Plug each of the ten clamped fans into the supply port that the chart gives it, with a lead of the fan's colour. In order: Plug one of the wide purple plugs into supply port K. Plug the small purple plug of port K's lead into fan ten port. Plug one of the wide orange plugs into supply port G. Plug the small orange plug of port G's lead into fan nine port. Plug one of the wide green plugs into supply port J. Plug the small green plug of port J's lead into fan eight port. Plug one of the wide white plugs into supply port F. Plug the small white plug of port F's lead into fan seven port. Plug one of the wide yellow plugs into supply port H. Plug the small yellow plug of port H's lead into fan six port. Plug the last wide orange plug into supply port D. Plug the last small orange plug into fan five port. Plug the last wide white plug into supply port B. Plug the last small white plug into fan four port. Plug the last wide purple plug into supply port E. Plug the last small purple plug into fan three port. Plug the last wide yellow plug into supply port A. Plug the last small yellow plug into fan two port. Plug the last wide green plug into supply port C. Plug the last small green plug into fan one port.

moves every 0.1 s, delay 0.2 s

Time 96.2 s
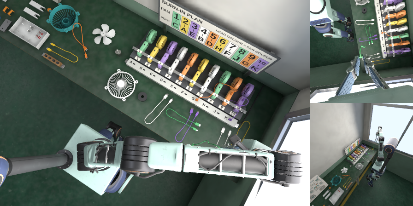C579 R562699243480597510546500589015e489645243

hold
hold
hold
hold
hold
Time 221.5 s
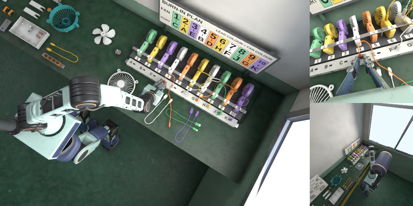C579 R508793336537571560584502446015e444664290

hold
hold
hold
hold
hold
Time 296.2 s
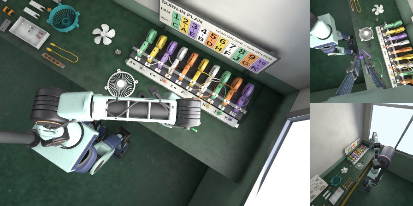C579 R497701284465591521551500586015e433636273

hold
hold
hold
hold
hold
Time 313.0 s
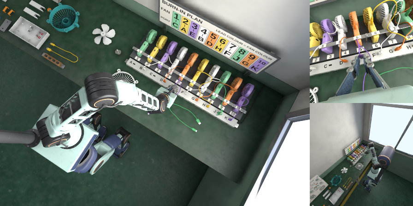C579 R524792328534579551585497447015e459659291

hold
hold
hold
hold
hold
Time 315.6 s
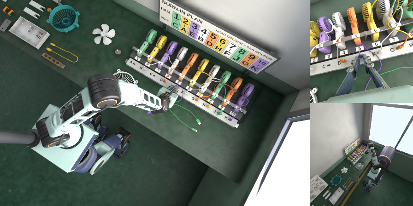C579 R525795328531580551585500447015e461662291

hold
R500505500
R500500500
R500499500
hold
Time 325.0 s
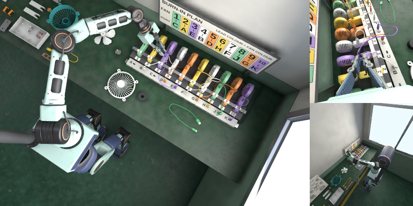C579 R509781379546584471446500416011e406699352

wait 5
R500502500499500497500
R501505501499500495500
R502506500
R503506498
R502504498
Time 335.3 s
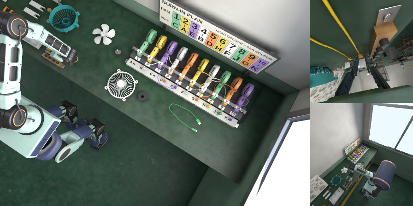C579 R336804396429558539452500412023e365678361

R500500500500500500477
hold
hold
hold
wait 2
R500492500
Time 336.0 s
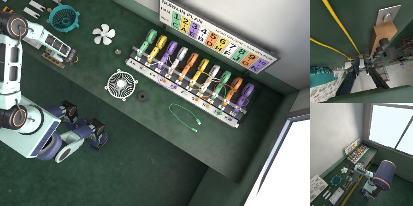C579 R336804396429558539452500412015e365678360

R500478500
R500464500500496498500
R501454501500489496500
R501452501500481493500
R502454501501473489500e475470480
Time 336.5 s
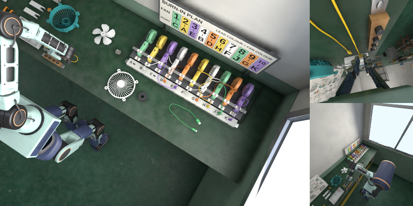C579 R336793396428560536456502410016e361665354

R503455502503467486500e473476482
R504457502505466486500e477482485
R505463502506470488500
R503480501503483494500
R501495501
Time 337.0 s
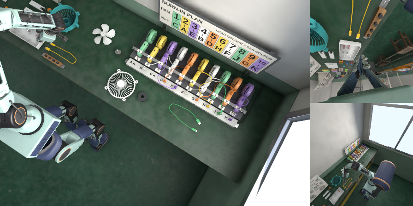C579 R338768397433574503508511401000e350652344

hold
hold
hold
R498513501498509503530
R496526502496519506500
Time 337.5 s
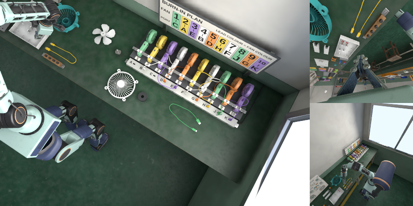C579 R338765397435576498518512402000e349652344

R494537503495526508500
R493541503496531510500
R495538502497529510500
R497532501498524508500e512518513
R497523502499517506500
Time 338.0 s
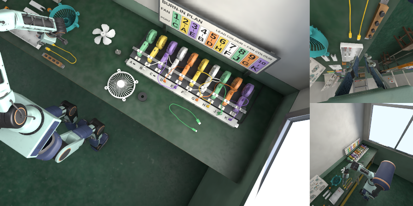C579 R335782399429567521476505403030e356660350

R498515501499511503500
R500508500500507501500
R500504500500504501500
hold
hold
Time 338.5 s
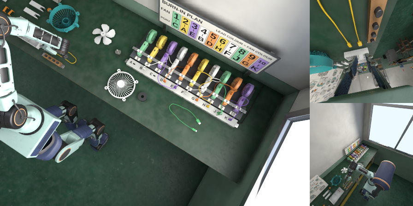C579 R334791399431562537453500412030e359665354

hold
hold
hold
R499515497501500502493
R498528494502500504500
R499528496502500503500
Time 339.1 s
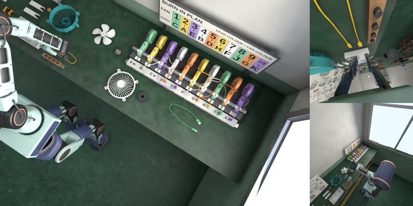C579 R334794399430561538452500412030e360667355

R499521498
R500514499
R500508499
hold
R500500500
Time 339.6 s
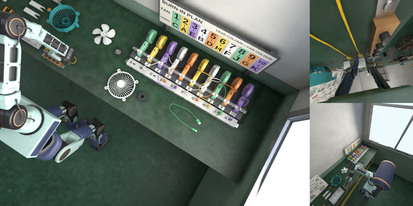C579 R334804397429559539452500412023e364677360

hold
hold
hold
R500500500500500500477
hold
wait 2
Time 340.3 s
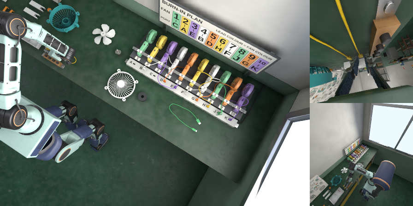C579 R334804397429559539452500412016e364677360

hold
hold
R500492500
R500477500e492480491
R501461500500495498500
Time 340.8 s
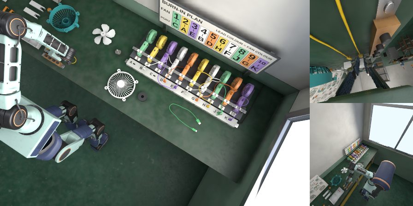C579 R334803397429559539452500412014e364676360

R501451501500487495500
R501448502501478492500
R502449502502470489500
R504452502503465488500e478480484
R505452504505463487500e479485488
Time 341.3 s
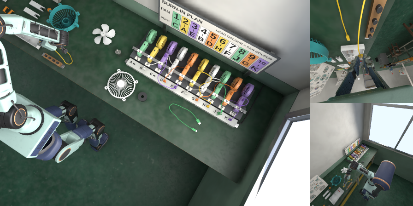C579 R334778398428566519480506402014e355657348

R505453505507464488500e483488490
R506453505509464490500
R507453505510464491500
R507451506512464492500
R506453506512465494500
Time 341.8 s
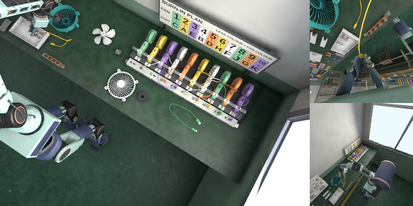C579 R337752400443581485547518414014e347650342

R506453505512466496500
R508454504513466498500
R511454502514466499500
R513458500513467500500
R514460499514467500500
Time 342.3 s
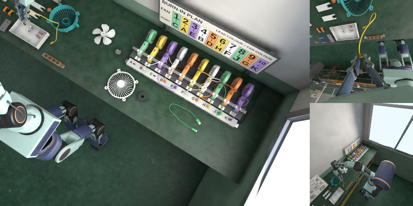C579 R342727403462590476589528465014e346645336

R517467495515469500500
R522470491516470500500
R527475487517471500500
R531480484518472501500
R535485479521472502500
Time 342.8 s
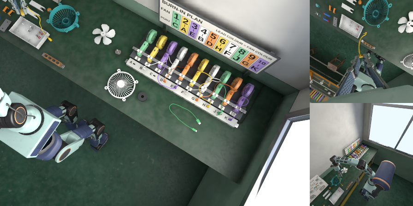C579 R352709399474595485591529529014e349638324

R539491475522473503500
R542495471523473505500
R542497471522474507500
R541498471520475509500
R539498472518476509500
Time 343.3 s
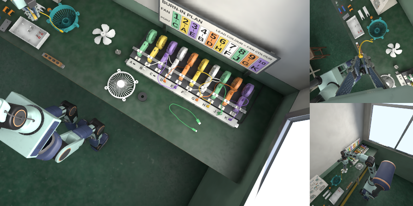C579 R373704386466593511562513577015e354630302

R535499474513481508500
R530499477508487506500
R525499481504492504500e511504510
R522500483e507504508
R516501488500499500500
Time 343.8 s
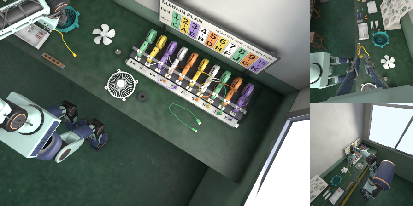C579 R391703372449584519535500594015e361631302

R512500491
R507500495
hold
hold
hold
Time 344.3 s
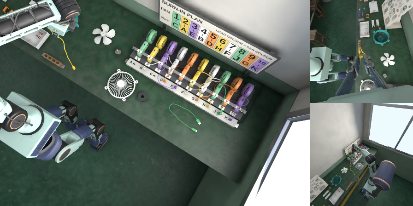C579 R397703368449584519535500594015e363632303

hold
hold
hold
hold
hold
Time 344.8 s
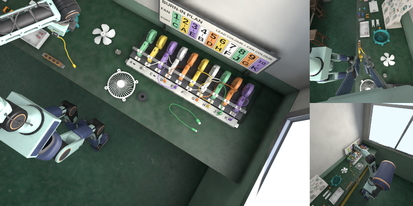C579 R397703368449584519535500594015e363632303

hold
hold
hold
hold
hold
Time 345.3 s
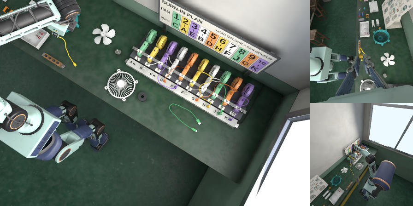C579 R397703368449584519535500594015e363632303

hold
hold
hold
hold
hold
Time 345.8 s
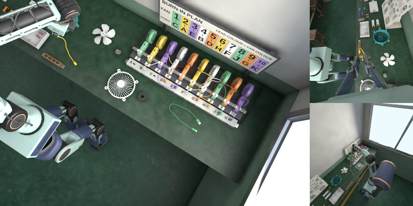C579 R397703368449584519535500594015e363632303

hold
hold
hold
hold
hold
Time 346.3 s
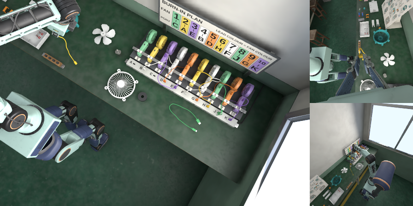C579 R397703368449584519535500594015e363632303

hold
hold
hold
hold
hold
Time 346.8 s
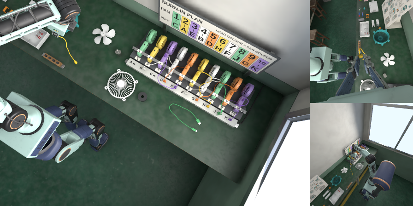C579 R397703368449584519535500594015e363632303

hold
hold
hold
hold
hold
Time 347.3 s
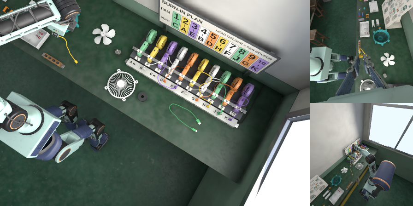C579 R397703368449584519535500594015e363632303

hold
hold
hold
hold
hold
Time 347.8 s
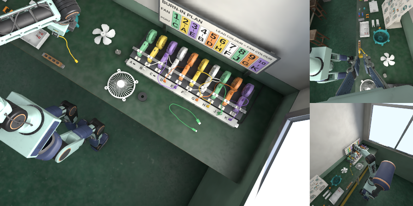C579 R397703368449584519535500594015e363632303

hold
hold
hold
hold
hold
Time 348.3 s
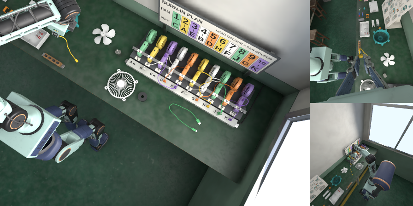C579 R397703368449584519535500594015e363632303

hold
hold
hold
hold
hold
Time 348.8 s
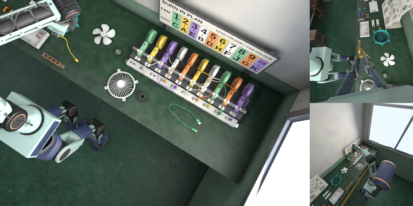C579 R397703368449584519535500594015e363632303

R500515499500503501500
R499531497501506502500
R500543496502508502500
R504548495501511502500
R518547494501514502500
R534542492500516502500
